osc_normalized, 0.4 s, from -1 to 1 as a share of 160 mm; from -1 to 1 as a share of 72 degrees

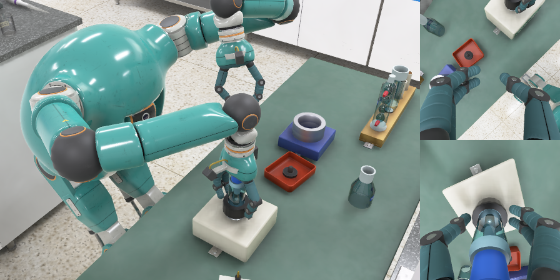R 536 -160 940, 0 0 -100, -94 35 0, 64, tips 0 -41 145, 12 40 147, -12 40 146. L 430 46 1044, 34 -19 -92, -77 -62 -16, 32, tips 0 25 146, 12 -24 146, -12 -24 146. Camera 869 -792 1675, -42 66 -62, 84 54 0

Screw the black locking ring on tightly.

[-0.001, -0.001, 0.002, 0.006, 0.003, 0.633, -0.03, 0.000, 0.000, 0.000, 0.000, 0.000, 0.000, 0.000, 0.000, 0.000, 0.000, 0.000, 0.000, 0.000, 0.000, 0.000, 0.48, 0.000, 0.000, 0.000, 0.000, 0.000, 0.000, 0.000, 0.000, 0.000]
